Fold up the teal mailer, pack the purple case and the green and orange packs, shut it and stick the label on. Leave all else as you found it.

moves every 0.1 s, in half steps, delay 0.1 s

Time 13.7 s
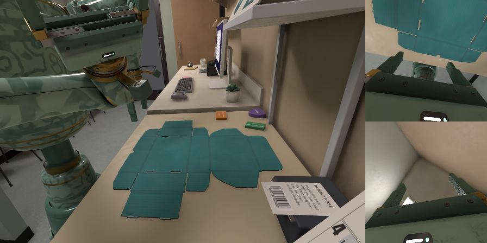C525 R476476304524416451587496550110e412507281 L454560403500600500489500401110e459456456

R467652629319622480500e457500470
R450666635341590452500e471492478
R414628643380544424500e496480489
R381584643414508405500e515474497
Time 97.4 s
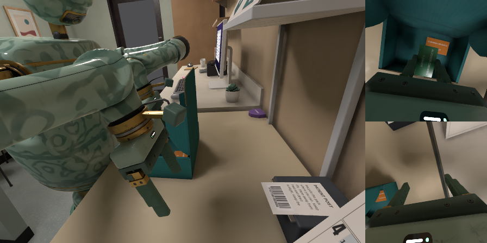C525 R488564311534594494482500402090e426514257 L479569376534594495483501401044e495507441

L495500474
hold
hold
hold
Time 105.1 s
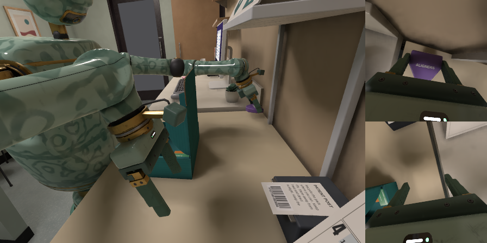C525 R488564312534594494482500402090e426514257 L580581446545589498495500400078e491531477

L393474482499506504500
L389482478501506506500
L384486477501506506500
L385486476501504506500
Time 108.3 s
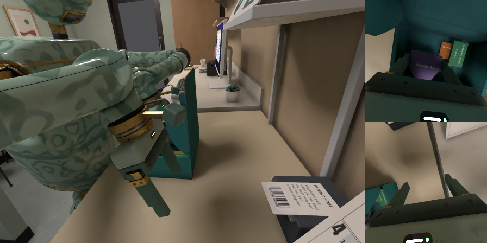C525 R488564311534594494482500402090e426514257 L484580390537593493481500402078e496519457

L500544500
L500530500500500500510
L499514502500500500509
L499502502
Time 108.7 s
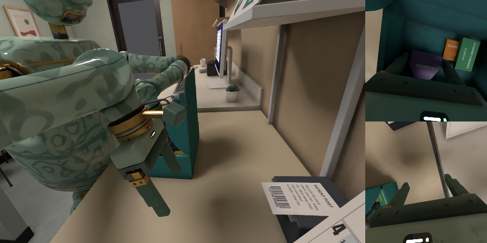C525 R488564311534594494482500402090e426514257 L484589390537593494482500402088e495527457

L499490502
L498474499
L498444499
L500418500e504434501
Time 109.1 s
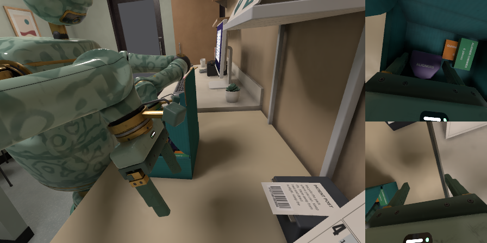C525 R488564312534594494482500402090e426514257 L484587390537593493482500402087e495526458

L500410507e501428508
L500418520e496434522
L501444548e490456553
L505472576e483484585
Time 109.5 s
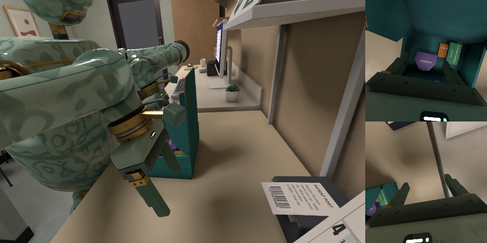C525 R488564311534594494482500402090e426514257 L484568392537593493481500402087e496512460

L509490594501500508500e472506612
L512496600504500518500e461516621
L524498597503500515500e451522621
L537498591502500507500e444524610
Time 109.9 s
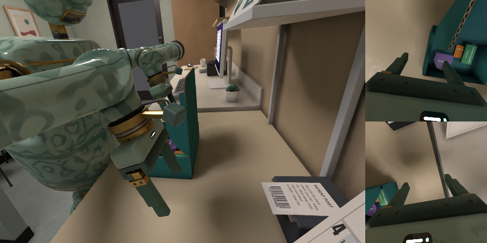C525 R488564312534594494482500402090e426514257 L485566409531595494481500402087e490511481

L543500588
L545500582501498496500
L530500553
L511500521
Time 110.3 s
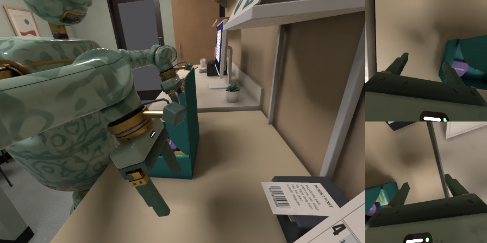C525 R488564312534594494482500402090e425514257 L494566427529595494481500402087e478516502

hold
hold
hold
hold
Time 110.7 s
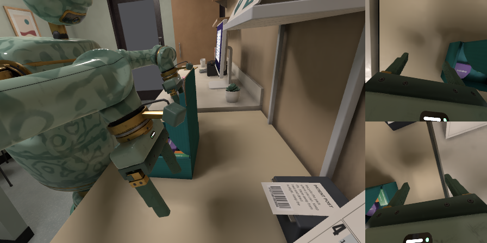C525 R488564311534594494482500402090e426514257 L496566429530595495481500402087e476517505

B496500499
B484502495
B469504491
B455505487
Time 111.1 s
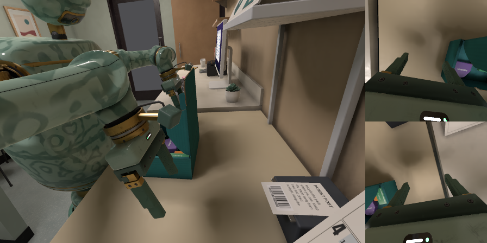C525 R484564311533594494481500402090e422514257 L493566429530595495481500402087e474517505

B448506485
B447506484
B454505486
B466504490
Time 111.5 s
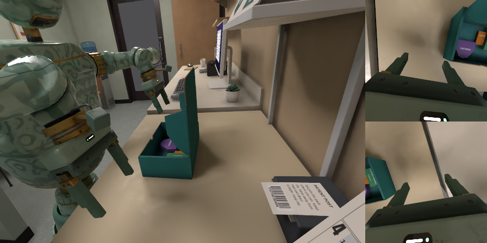C525 R459563313533594492477500403090e397514261 L472565430530595493476500403087e459517506

B482502495
hold
hold
L503500500
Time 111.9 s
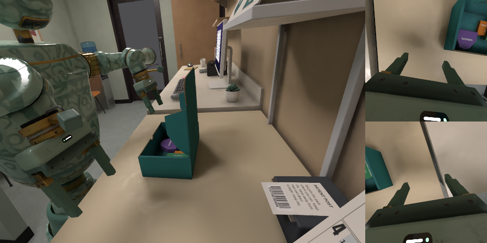C525 R452564313533594492476500403090e386514263 L467566431530595493475500403087e452517507

hold
hold
hold
R522476534509518494488 L522496459495496481473
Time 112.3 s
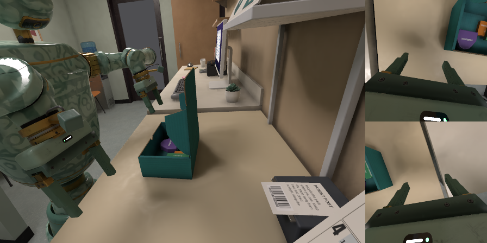C525 R452564314533594492476500403090e386514263 L467566431530595493475500403087e452517507

R539448570517536491477 L540492417492494461460
R553436588521544489500 L549494399489492452460
R555438587522544487489 L550498408490492454484
R551438589522546487500 L544512433491494468500
